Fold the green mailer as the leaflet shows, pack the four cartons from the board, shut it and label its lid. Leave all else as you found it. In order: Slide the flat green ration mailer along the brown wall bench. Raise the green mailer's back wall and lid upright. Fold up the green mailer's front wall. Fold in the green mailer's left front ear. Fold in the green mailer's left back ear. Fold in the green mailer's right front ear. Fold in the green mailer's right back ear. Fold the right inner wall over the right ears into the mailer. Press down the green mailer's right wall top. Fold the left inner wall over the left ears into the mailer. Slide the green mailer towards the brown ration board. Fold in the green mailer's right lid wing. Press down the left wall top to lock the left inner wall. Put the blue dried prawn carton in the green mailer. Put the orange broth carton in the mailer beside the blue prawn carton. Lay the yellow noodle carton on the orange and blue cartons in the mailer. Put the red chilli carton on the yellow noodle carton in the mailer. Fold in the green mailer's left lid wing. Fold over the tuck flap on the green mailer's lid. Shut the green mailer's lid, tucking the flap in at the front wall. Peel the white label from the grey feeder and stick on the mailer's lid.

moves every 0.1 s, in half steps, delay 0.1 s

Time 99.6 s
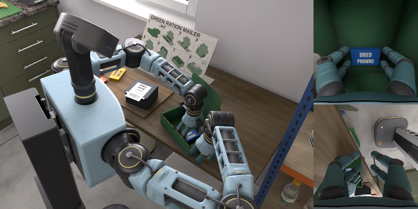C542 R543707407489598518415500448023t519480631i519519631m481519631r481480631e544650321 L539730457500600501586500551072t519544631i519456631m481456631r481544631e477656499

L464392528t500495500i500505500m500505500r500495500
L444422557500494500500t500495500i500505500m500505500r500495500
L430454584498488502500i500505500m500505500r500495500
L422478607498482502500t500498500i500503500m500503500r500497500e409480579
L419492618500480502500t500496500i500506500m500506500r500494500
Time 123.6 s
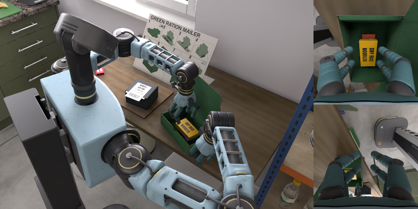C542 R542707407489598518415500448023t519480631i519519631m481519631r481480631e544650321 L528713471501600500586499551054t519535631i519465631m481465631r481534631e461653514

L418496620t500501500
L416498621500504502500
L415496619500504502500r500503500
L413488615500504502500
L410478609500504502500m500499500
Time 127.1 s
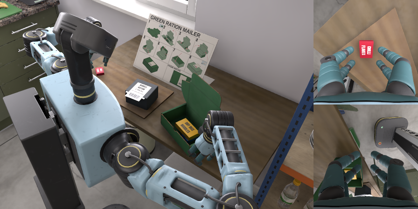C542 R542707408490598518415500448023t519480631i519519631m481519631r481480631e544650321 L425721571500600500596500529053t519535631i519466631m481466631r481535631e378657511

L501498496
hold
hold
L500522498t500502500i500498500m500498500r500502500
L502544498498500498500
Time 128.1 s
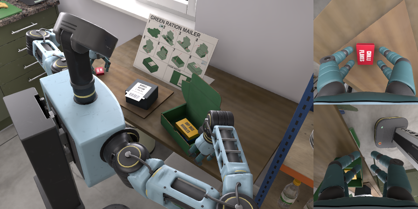C542 R542707408490598518415500448023t519480631i519519631m481519631r481480631e544650321 L425731571500600499596500529056t519537631i519464631m481464631r481536631e380657513

Lt500494500i500506500m500506500r500494500
Lt500488500i500512500m500512500r500488500
Lt500488500i500512500m500512500r500488500
Lt500497499i500505499m500505499r500495499
Lt500495499i500509498m500509498r500491498
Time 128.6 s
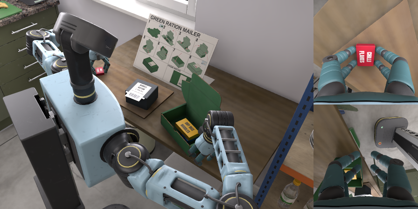C542 R542707408490598518415500448023t519480631i519519631m481519631r481480631e544650321 L425732571500600500596500529038t519527631i519473631m481473631r481527631e380657513

Lt500491498i500515496m500514496r500486496
Lt500490498m500514496
hold
Lr500487497
hold
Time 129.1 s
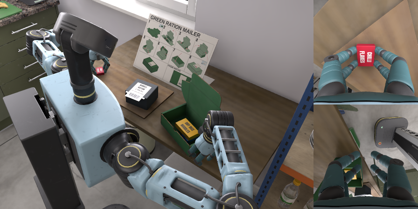C542 R542707408490598518415500448023t519480631i519519631m481519631r481480631e544650321 L425732571500600500596500529035t519526630i519474631m481474630r481526630e379657513

Lm500513497
hold
L500494498
L500468498
L498446498e493506491
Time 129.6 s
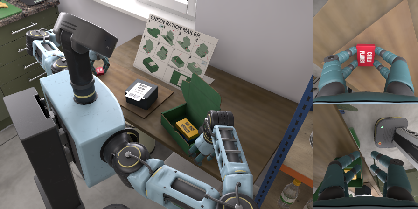C542 R542707408490598518415500448023t519480631i519519631m481519631r481480631e544650321 L425731571500600500596500529035t519526630i519474631m481474631r481526630e379657512

L498448498
hold
hold
hold
hold
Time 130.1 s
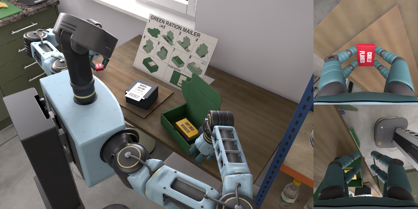C542 R542707408490598518415500448023t519480631i519519631m481519631r481480631e544650321 L425724571500600500596500529035t519526630i519474631m481474631r481526631e378658511

hold
L499450496
L501404496
L510378488
L525386476500498500500
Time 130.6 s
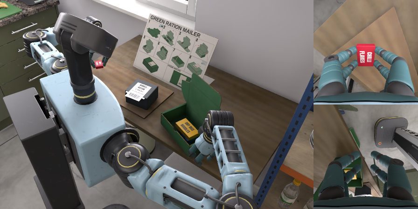C542 R542707408490598518415500448023t519480631i519519631m481519631r481480631e544650321 L426716571501600500596499529035t519526630i519474631m481474631r481526631e377657511

L553422451500494500500
L580460429498492500500
L599488411498490500500
L608500402498490500500
L614504399498490500500
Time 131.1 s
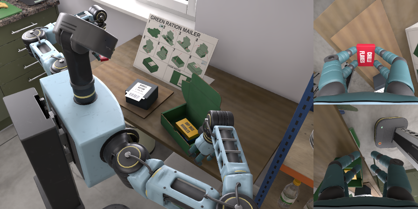C542 R542707408490598518415500448023t519480631i519519631m481519631r481480631e544650321 L439704560500600500594500533035t519526630i519474631m481474631r481526631e380656513

L613506397498490500500
L613506397498490500500
L613508397500490498500
L613508397500490498500
Re498500500 L613508397498490498500e587486537
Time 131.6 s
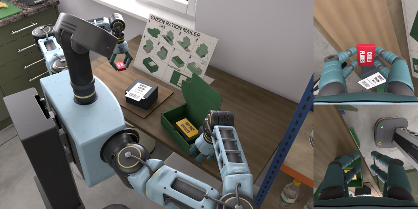C542 R542707408490598518415500448023t519480631i519519631m481519631r481480631e544650321 L463705540500600500592500540035t519526630i519474631m481474631r481526631e391655520

L613506397498490498500
L614506399498490498500
L613506397500490500500
L613506397500490500500
L611508397500490498500e629488508
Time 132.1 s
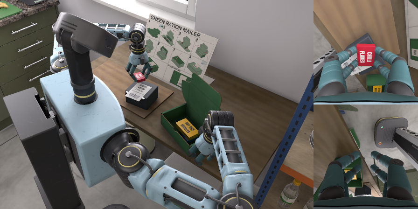C542 R542707408490598518415501448023t519480631i519519631m481519631r481480631e544650321 L486706521499600500589500546035t519526630i519474631m481474631r481526631e413652526

L611508395500492498500e633486497
L604510390500494498500
L599510385498494498500
L592514380
L588516377
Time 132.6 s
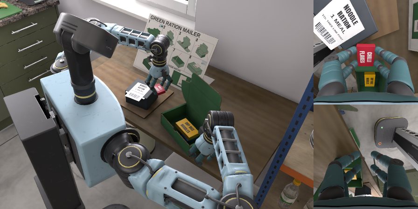C542 R542707408490598518415500448023t519480631i519519631m481519631r481480631e544651321 L509708500499600500586500551035t519526630i519474631m481474631r481526631e439650524

L583516374500500498500
L581518372
L581518372
L580522376
L569542396
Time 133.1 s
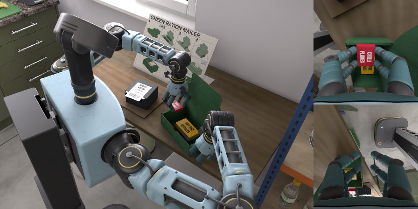C542 R542707408490598518415500448023t519480631i519519631m481519631r481480631e544651321 L527712475499600500586500551035t519526630i519474631m481474631r481526631e464652513

L555562423
L533568454
L515560479t500494499i500510498m500510498r500490498
L503538493t500498499i500504499m500503499r500497499
L498520498t500501500i500499500m500499500r500501500
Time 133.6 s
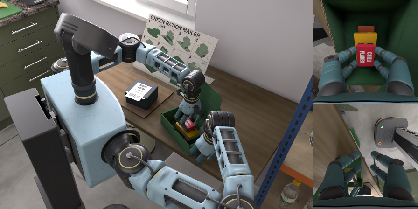C542 R543707407489598518415500448023t519480631i519519631m481519631r481480631e544651321 L536723462499600500586500551036t519526630i519474631m481474631r481526631e473658504

Lt500503500i500497500m500497500r500503500
Lt500504500i500496500m500496500r500504500
hold
hold
Li500498500m500498500
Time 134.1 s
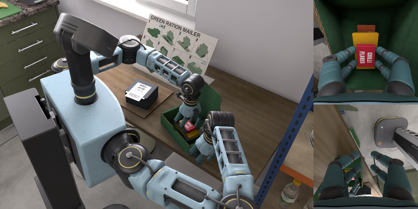C542 R543707407489598518415500448023t519480631i519519631m481519631r481480631e544651321 L536725462500600500586500551044t519530630i519470631m481470631r481530631e473658504

Lt500501500r500501500
hold
Li500499500
hold
hold
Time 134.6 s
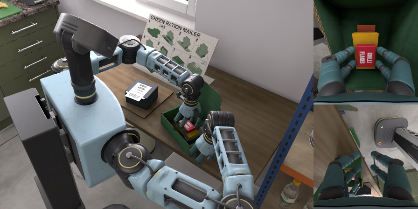C542 R542707407489598518415500448023t519480631i519519631m481519631r481480631e544651321 L536725462500600500586500551046t519531630i519469631m481469631r481531630e473658504

Lt500501501r500501501
hold
L496498503
L494500503
hold
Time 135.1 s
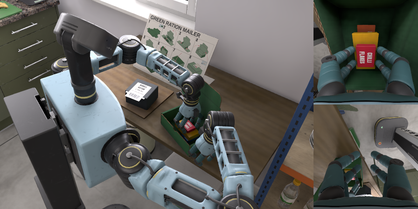C542 R542707407489598518415500448023t519480631i519519631m481519631r481480631e544651321 L536725462500600500586500551047t519532631i519469631m481469631r481532631e472658504

hold
hold
L498498500
hold
L496476501t500502500i500497501m500497501r500502500e498482502
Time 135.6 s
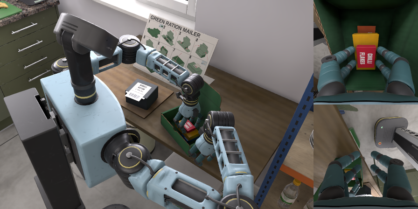C542 R542707407489598518415500448023t519480631i519519631m481519631r481480631e544651321 L536725463500600500586500551047t519532631i519469631m481469631r481532631e472658505

L490438502
R487500522499500496500t500492500i500509500m500509500r500491500 L472416515495500497500i500498500m500497500
R469504560498502488500 L445422539491500495500
R452506597497502480500t500493500 L424446569478500487500
R441508617496502476500e559464643 L418470594458500476500
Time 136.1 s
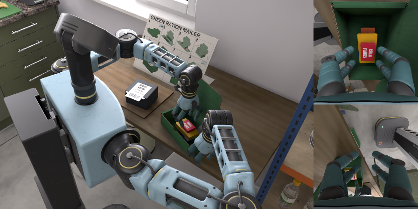C542 R540707412493598517414503448036t519474631i519526631m481526631r481474631e548649330 L531713465502600497586499551051t519534631i519466631m481466631r481534631e464652513

R442506619496502476500 L418484610440500467500
R444506608499502478500 L421490614431500462500
R452506593499502482500 L433492614433500462500
R458506580499502484500 L453494613440500465500
R463504571500502486500 L485496614449498470500
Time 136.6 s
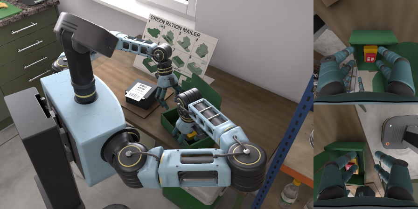C542 R530709434508599515415515449040t519472631i519528631m481528631r481472631e555643359 L516710486525587458586500551052t519534631i519466631m481466631r481534631e425661527

R468504566500502486500 L520498614461498474500
R468504566500502488500 L550500612473498480500
R470506564500502488500 L569500607479500485500
R466506568500502488500 L585500592486500488500
R465508574500500490500 L599498578
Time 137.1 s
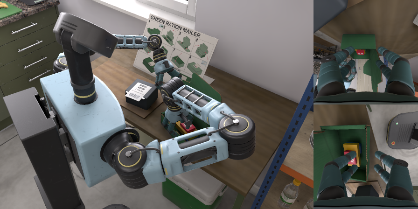C542 R523710449518598513416522451040t519472631i519528631m481528631r481472631e552641379 L522709509537569438586500551052t519534631i519466631m481466631r481534631e429666526

R461512587501500492500e461500601 L603498538
R457518602 L597498485
R459526600 L574498454
R466534578 L542498457
R476530550
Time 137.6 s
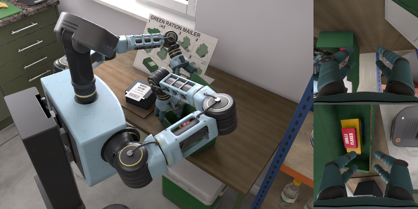C542 R515714468522597512417525450040t519472631i519528631m481528631r481472631e542644399 L541709513539566436586499551052t519534631i519466631m481466631r481534631e448667521

R488520524 L504498489500500500500
hold
L501498494
hold
R500500498
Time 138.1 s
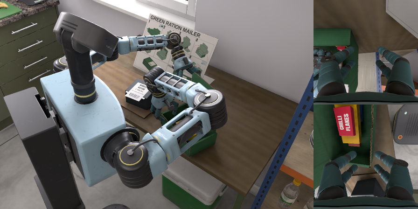C542 R513717472522597513417526451040t519472631i519528631m481528631r481472631e541645402 L542709511539566436586499551052t519534631i519466631m481466631r481534631e448667520

hold
hold
L499498494
L501498494
hold
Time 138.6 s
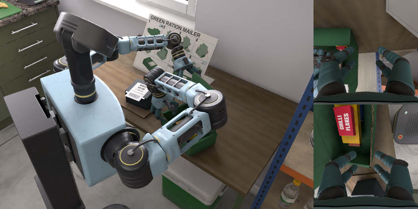C542 R513717473522597513417526451040t519472631i519528631m481528631r481472631e541646402 L542709511539567436586499551052t519534631i519466631m481466631r481534631e449667520

hold
hold
hold
R498504500 L491500495498500502500
R496510503 L483500495499500506500
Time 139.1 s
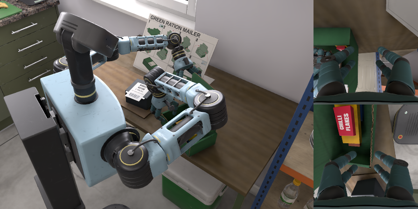C542 R513717473522597513417526451040t519472631i519528631m481528631r481472631e541646403 L543709511539567436586499551052t519534631i519466631m481466631r481534631e449667520

R496520503 L483500495
R498526500 L487500494
R500522498 L484498490e487494506
L475498484
L466498479m500500501
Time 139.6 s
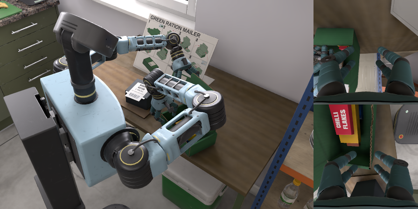C542 R512720473522596514417527451040t519472631i519528631m481528631r481471631e540647403 L539709510537567436586501551052t519534631i519466631m481466631r481534631e445667522

L461498474m500499501
R502510498r500502501 L464498463
R502510498496500501500 L469498456
L478498449m500496500
Rr500502502 L487500445m500494500
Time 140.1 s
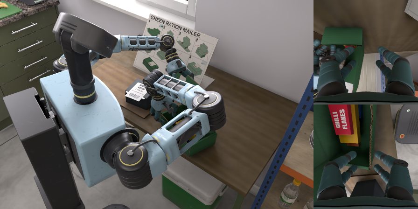C542 R512720473523596515417527451040t519472631i519528631m481528631r481471630e540647403 L533709504537567436586501551052t519534631i519466631m481470631r481534631e436666524

L501498445m500492500
L514498445498500500500
Rr500502502 L524500450m500490501
Rr500503502 L529500455t500499500i500501500m500498501r500499500
L527500465t500495499i500507499m500509499r500493499
